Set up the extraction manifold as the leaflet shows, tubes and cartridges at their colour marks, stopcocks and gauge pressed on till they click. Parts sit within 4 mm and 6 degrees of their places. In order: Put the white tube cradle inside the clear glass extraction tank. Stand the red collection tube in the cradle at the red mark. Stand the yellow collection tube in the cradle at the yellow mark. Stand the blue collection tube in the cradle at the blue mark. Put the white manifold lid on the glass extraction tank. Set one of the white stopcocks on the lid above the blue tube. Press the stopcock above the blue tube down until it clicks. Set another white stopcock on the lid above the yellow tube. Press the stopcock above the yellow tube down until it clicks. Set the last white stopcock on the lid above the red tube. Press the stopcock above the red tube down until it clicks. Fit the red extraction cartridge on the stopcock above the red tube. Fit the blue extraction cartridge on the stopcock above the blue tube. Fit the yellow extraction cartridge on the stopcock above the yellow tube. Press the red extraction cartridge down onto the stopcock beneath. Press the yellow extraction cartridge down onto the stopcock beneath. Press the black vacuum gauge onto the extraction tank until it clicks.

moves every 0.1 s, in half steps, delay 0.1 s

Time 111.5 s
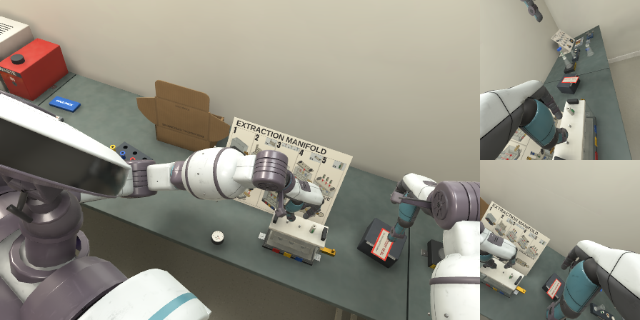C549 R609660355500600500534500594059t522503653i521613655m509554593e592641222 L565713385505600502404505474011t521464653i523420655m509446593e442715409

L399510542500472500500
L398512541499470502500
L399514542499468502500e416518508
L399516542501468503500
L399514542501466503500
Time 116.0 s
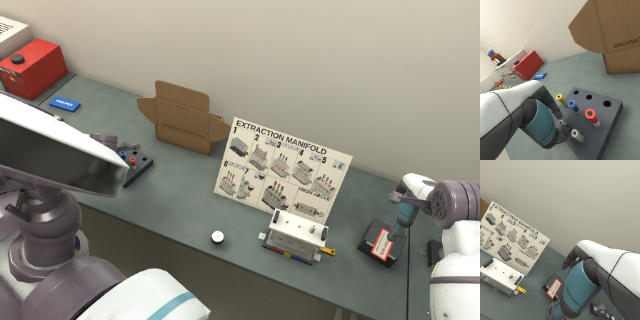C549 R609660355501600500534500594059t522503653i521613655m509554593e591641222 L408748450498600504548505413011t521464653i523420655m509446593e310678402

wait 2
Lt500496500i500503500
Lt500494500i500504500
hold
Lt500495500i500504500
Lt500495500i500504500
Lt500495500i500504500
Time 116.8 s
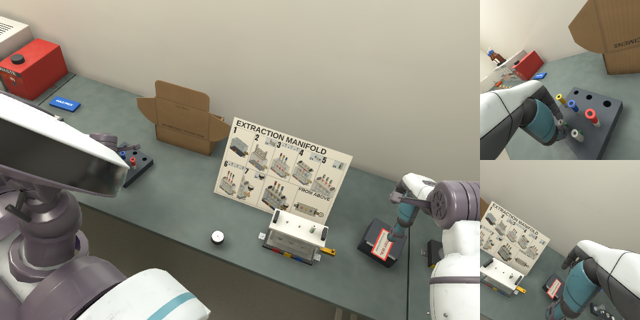C549 R609660355501600500534500594059t522503653i521613655m509554593e591641222 L408748450498600504548505413003t521458653i524424655m509446593e310678402

Lt500495500i500505500
Lt501492497i501508497m500500499
Lt502484494i503516494m500501496
Lt503477491i504522491
Lm500500496
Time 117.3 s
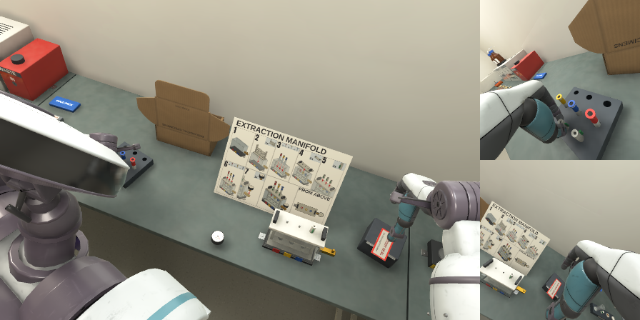C549 R609660355501600500534500594059t522503653i521613655m509554593e591641222 L408748449498600504548505413000t521455653i524427655m509446592e310678402

Lm500500496
Lm500500496
Lm500500496
hold
Lm500500496
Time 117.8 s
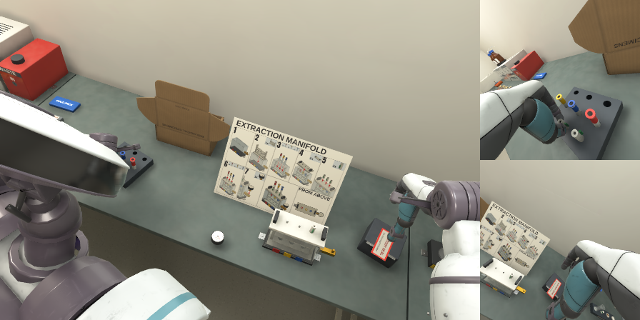C549 R609660355501600500534500594059t522503653i521613655m509554593e591641222 L408748450498600504548505413000t521454653i524428654m509446585e310678402

hold
L500490500m500500496e500490507
L502470501e499478513
L515454495500504500500
L538444489500510500500t504478492m500498499
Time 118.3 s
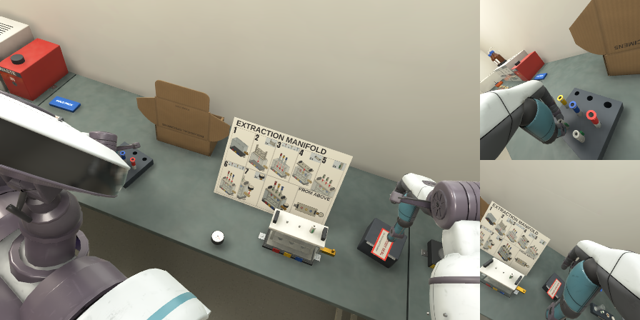C549 R609660355501600500534500594059t522503653i521613655m509554593e592641222 L408745449497600504548505413000t521454653i524428654m509446580e310676403

L563448479500516500500
L584458473500520500500
L597472467500524500500e571580519
L601480465500526500500e579574522
L599482464500528500500e581566521
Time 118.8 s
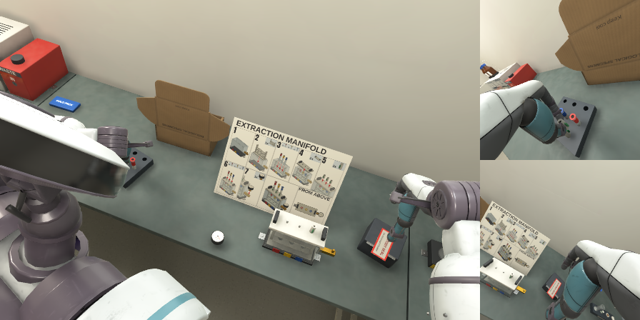C549 R609660355501600500534500594059t522503653i521613655m509554593e592641222 L426733444498600505534505406000t521454653i524428654m509444579e321688407

L598484463498530499500e580558520
L599486461498532499500e580550520
L599484461500532500500e581542521
L599484461501534498500e580534520
L597484460499536497500e576530518
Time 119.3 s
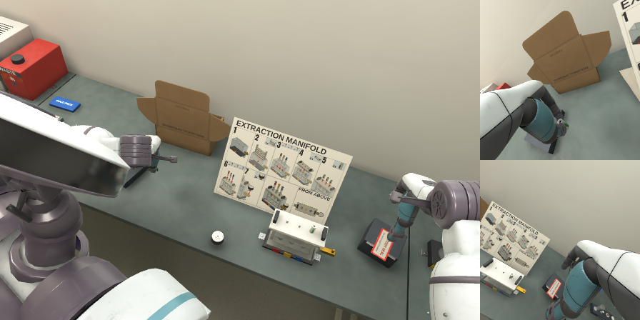C549 R609660355501600500534500594059t522503653i521613655m509554593e592641222 L453728434499600505506505400000t521454653i524428654m509444579e344704414

L595482459498536499500e576524518
L593482462498536499500e576518518
L591482461499536497500e573514516
L590484460499536497500e571512515
L589480462498536499500e571506515
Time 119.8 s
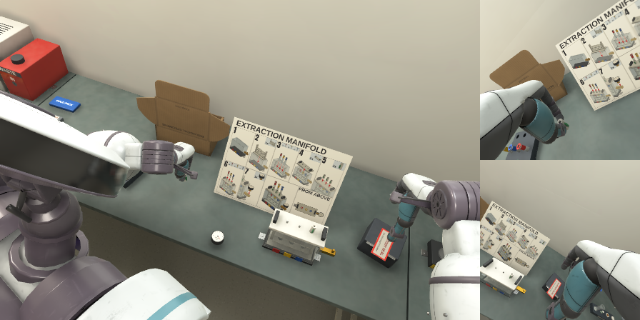C549 R609660355501600500534500594059t522503653i521613655m509554593e592641222 L479724423500600505473505404000t521454653i524428654m509444579e366710419

L589480462498538499500t505478492e570504514
L589480462498538499500e570502514
L588482463498536499500e571500512
L589480462498536496500e572496510
L591480461498536496500e573494509
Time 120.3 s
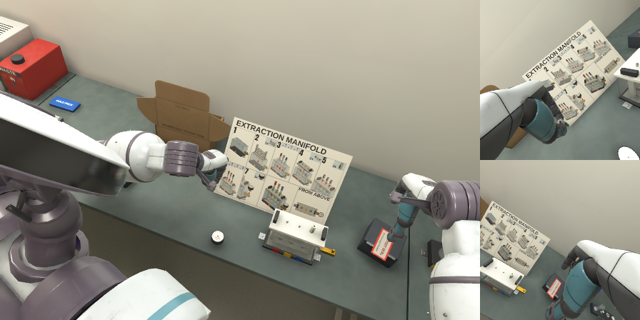C549 R609660355501600500534500594059t522503653i521613655m509554593e592641222 L504718413501600505442505419000t522454653i524428654m509444579e387711424

L591480461498536499500
L594478461498536499500
L595482459498536499500
L597482460498534496500e578484500
L596482462498532496500
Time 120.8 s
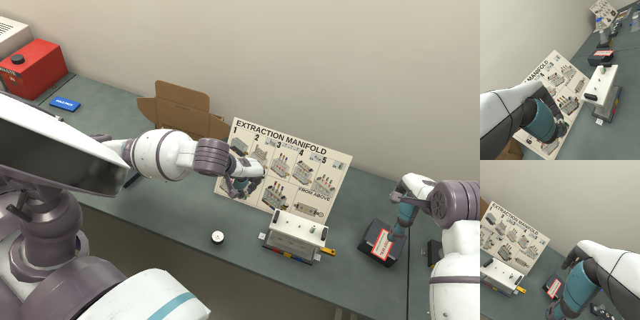C549 R609660355501600500534500594059t522503653i521613655m509554593e592641222 L529713402503600504418504443000t522454653i524428654m509444579e410709425

L596484462498532499500
L597486460498530499500
L599490461498526496500
L595496463498522496500e573482483
L587502468498520499500
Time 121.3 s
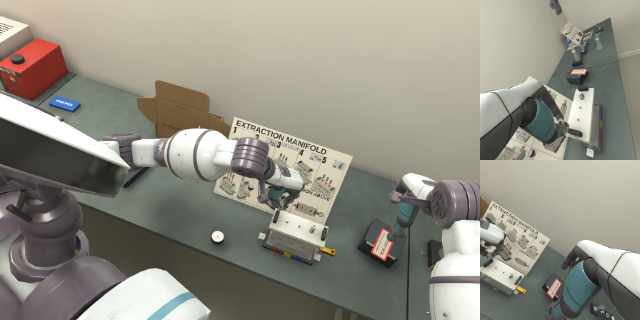C549 R609660355501600500534500594059t522503653i521613655m509554593e592641222 L556708392504600502405504469000t522454653i524428654m509444579e433703423

L568514475498516499500
L543532485
L520540494498504496500
L506536499
L499524502
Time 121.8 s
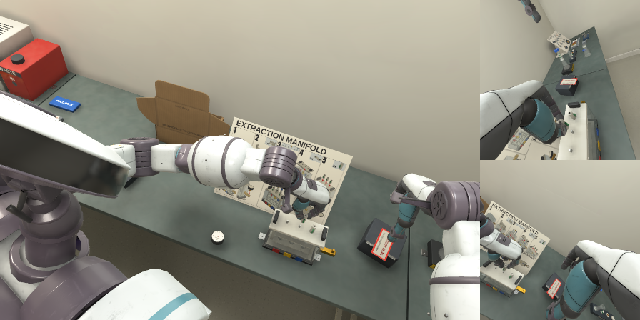C549 R609660355501600500534500594059t522503653i521613655m509554593e592641222 L572713385504600501402504481000t522454653i524428654m509444579e445702419

hold
L500504500
hold
hold
hold
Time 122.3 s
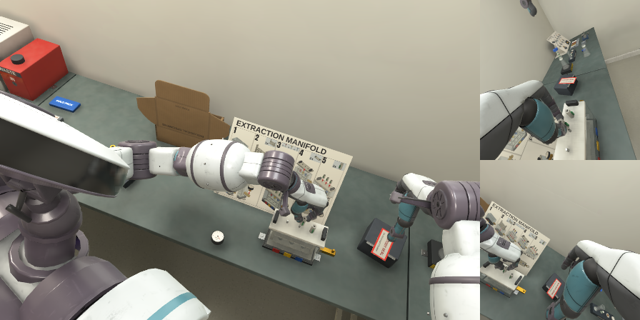C549 R609660355501600500534500594059t522503653i521613655m509554593e592641222 L572716386505600501402505481000t522454653i524428654m509444579e443704418

L496506500
L491512499499500497500
L494514498
L497510501
L502508501
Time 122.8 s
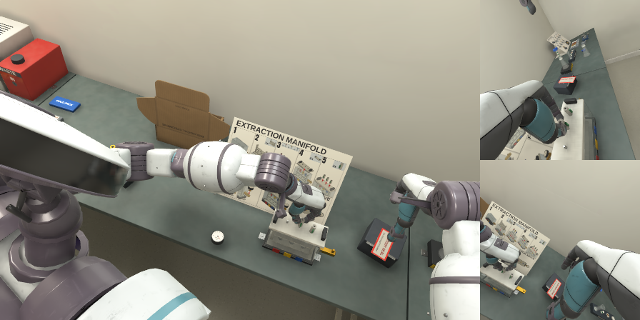C549 R609660355501600500534500594059t522503653i521613655m509554593e592641222 L571718385506600500402506481000t522454653i524428654m509444579e441705418

L502508501
L500510500
L500512500
L499514502
L499516502
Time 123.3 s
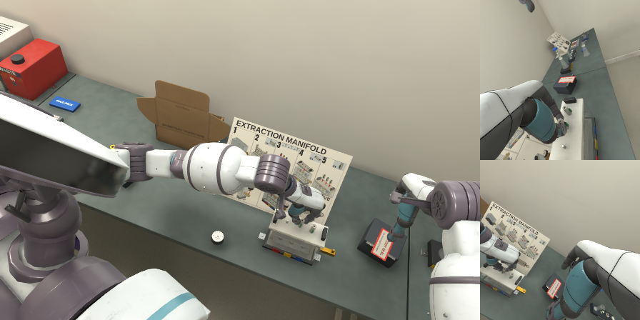C549 R609660355501600500534500594059t522503653i521613655m509554593e591641222 L571719385507600500402507481000t522454653i524427654m509444579e441706418

L500516500
L500518500
hold
hold
hold
